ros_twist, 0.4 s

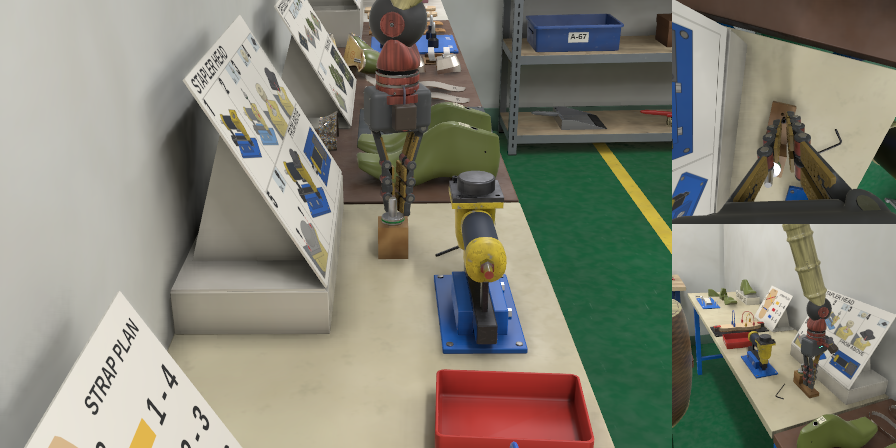R 599 -109 854, 2 0 -100, -96 -29 -1, 7. Base. Camera 583 1171 1355, 8 -92 -39, -100 -7 -3

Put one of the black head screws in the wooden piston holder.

twist: {linear: {x: 0.008, y: -0.005, z: -0.014}, angular: {x: 0.00, y: 0.00, z: 0.00}}
gripper: {position: 0.000}
cmd_vel: {linear: {x: 0.000, y: 0.000}, angular: {z: 0.000}}
